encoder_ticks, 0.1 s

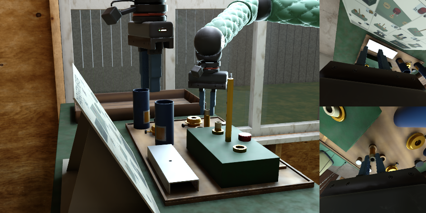R joints 99 15 -104 93 -82 77 -9, 766 124 99, 0 0 -100, 100 -9 0, 17. L joints 111 58 -107 84 101 -92 -118, 852 512 252, 0 0 -100, 61 -79 0, 29. Torso joints 614. Camera 690 1215 388, 19 -95 -24, -98 -20 -1
3174,2216,861,3101,1111,2927,1944,17,3311,2708,830,3004,3193,1007,707,29,614

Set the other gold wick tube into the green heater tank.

3189,2218,874,3107,1125,2943,1943,11,3311,2708,830,3005,3193,1007,707,29,614
